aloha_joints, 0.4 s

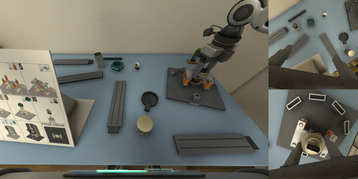R joints 106 61 -98 102 98 -94 19, 439 -303 104, 1 0 -100, 35 -94 0, 59. L joints 135 38 -98 74 121 -103 -3, 464 197 361, 18 -18 -97, -71 -70 0, 110. Torso joints 294. Base. Head 0 50. Camera 117 0 362, 64 0 -77, 0 -100 0
[2.356, 0.658, -1.716, 1.300, 2.118, -1.791, -0.057, 1.00, 1.845, 1.069, -1.708, 1.773, 1.719, -1.639, 0.338, 0.54, 0.294, 0.000, 0.000, 0.000, 0.001, 0.872]

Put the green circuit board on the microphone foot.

[2.356, 0.658, -1.716, 1.300, 2.118, -1.791, -0.057, 1.00, 1.849, 1.069, -1.705, 1.771, 1.722, -1.645, 0.338, 0.67, 0.294, 0.000, 0.000, 0.000, 0.001, 0.872]
